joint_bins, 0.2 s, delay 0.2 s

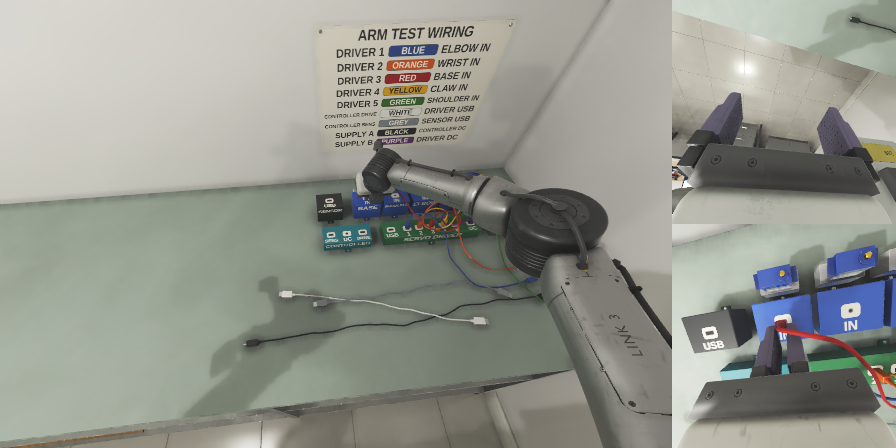R joints 89 22 -109 58 79 -52 48, 753 -203 924, 46 -3 -89, -7 -100 0, 11. L joints 159 76 -126 128 121 -106 52, 311 366 1218, 0 0 -100, 0 -100 0, 94. Torso joints 329. Base. Head -10 52. Camera 234 -13 1471, 61 -11 -79, -17 -98 0

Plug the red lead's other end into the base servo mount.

127 129 128 129 126 129 130 0 128 128 128 129 128 128 128 255 128 128 128 128 128 128
